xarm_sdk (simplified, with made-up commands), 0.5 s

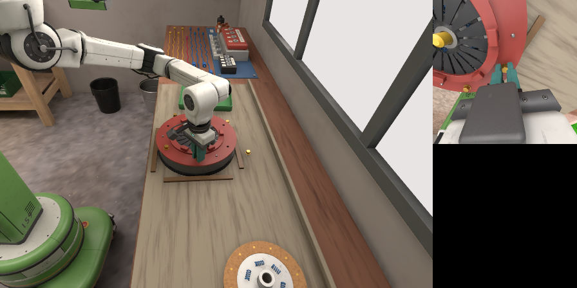R 726 5 115, 0 0 -100, 69 -72 0, 13. Base. Camera 750 -564 696, 4 73 -68, 100 0 6
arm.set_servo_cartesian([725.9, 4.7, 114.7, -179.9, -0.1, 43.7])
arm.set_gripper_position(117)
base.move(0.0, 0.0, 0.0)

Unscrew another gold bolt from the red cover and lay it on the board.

arm.set_servo_cartesian([725.7, 4.5, 117.5, -180.2, 0.0, 93.3])
arm.set_gripper_position(72)
base.move(0.2, -0.1, 0.0)
